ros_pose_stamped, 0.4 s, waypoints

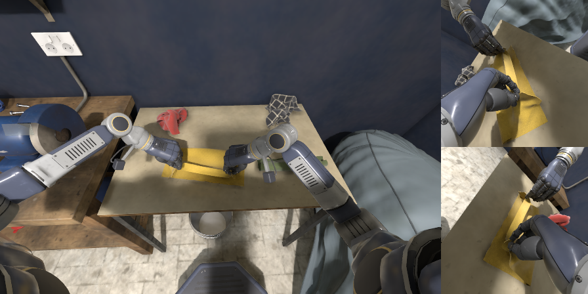R 451 -72 854, 12 -1 -99, 17 99 1, 0, tips 19 48 123, 21 62 125, 4 46 126, -12 48 121, -28 50 110. L 488 150 854, 14 -6 -99, 17 99 -4, 0, tips 17 -54 122, 22 -65 126, 5 -42 123, -13 -49 121, -28 -50 109. Base. Head -3 50. Camera 110 -4 1402, 64 -4 -77, -5 -100 0
right_pose: {position: {x: 0.4508, y: -0.0720, z: 0.8538}, orientation: {x: 0.085, y: 0.994, z: 0.002, w: 0.062}}
right_gripper: {position: 0.0000}
right_thumb: {thumb_x: 0.0185, thumb_y: 0.0476, thumb_z: 0.1226}
right_index: {index_x: 0.0207, index_y: 0.0620, index_z: 0.1254}
right_middle: {middle_x: 0.0041, middle_y: 0.0462, middle_z: 0.1255}
right_ring: {ring_x: -0.0122, ring_y: 0.0477, ring_z: 0.1213}
right_little: {little_x: -0.0281, little_y: 0.0501, little_z: 0.1095}
left_pose: {position: {x: 0.4878, y: 0.1497, z: 0.8543}, orientation: {x: 0.082, y: 0.994, z: -0.026, w: 0.073}}
left_gripper: {position: 0.0000}
left_thumb: {thumb_x: 0.0169, thumb_y: -0.0537, thumb_z: 0.1219}
left_index: {index_x: 0.0218, index_y: -0.0648, index_z: 0.1258}
left_middle: {middle_x: 0.0050, middle_y: -0.0421, middle_z: 0.1228}
left_ring: {ring_x: -0.0126, ring_y: -0.0485, ring_z: 0.1214}
left_little: {little_x: -0.0279, little_y: -0.0504, little_z: 0.1094}
base: {forward: 0.0000, left: 0.0000, turn_left: 0.000}
head: {pan: -0.054, tilt: 0.872}

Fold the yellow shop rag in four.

right_pose: {position: {x: 0.4415, y: -0.0704, z: 0.8322}, orientation: {x: 0.081, y: 0.996, z: 0.001, w: 0.042}}
right_thumb: {thumb_x: 0.0160, thumb_y: 0.0522, thumb_z: 0.1207}
right_index: {index_x: 0.0204, index_y: 0.0552, index_z: 0.1235}
right_middle: {middle_x: 0.0044, middle_y: 0.0436, middle_z: 0.1242}
right_little: {little_x: -0.0280, little_y: 0.0501, little_z: 0.1095}
left_pose: {position: {x: 0.4784, y: 0.1521, z: 0.8329}, orientation: {x: 0.082, y: 0.995, z: -0.022, w: 0.052}}
left_gripper: {position: 0.0005}
left_thumb: {thumb_x: 0.0174, thumb_y: -0.0663, thumb_z: 0.1158}
left_index: {index_x: 0.0206, index_y: -0.0520, index_z: 0.1218}
left_middle: {middle_x: 0.0050, middle_y: -0.0407, middle_z: 0.1221}
base: {forward: -0.0001, left: 0.0002, turn_left: 0.000}
